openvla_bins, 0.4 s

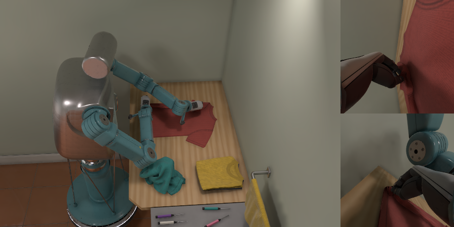R -152 -49 2054, -6 21 98, 6 -97 22, 0, tips 13 47 121, 21 46 123, 4 56 126. L 145 -40 2047, -5 1 100, -97 24 -5, 3, tips 16 -41 123, 21 -59 125, 4 -58 124. Base. Camera 2220, 2 -71 -71

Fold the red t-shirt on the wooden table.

129 129 128 128 128 128 0 128 128 128 128 128 128 128 128 128 128 132 128 130 130 128 1 128 128 128 128 128 128 128 128 128 128 128 128
